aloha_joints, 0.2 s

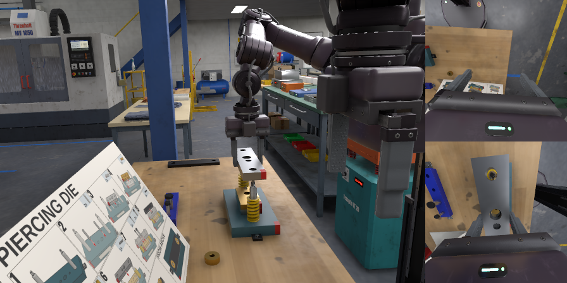R joints 120 32 -113 123 -71 17 89, 380 -99 158, 0 0 -100, -100 0 0, 56. L joints 15 136 -8 122 -71 43 118, 338 408 296, 0 -1 -100, 3 100 -1, 110. Torso joints 781. Base. Camera 508 730 431, -4 -97 -25, -100 5 -4
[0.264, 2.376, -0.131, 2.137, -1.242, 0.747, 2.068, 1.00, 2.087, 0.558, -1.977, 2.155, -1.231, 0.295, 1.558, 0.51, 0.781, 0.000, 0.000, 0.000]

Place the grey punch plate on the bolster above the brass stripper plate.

[0.267, 2.375, -0.134, 2.139, -1.242, 0.746, 2.068, 1.00, 2.081, 0.557, -1.978, 2.157, -1.230, 0.287, 1.560, 0.42, 0.781, 0.000, 0.000, 0.000]
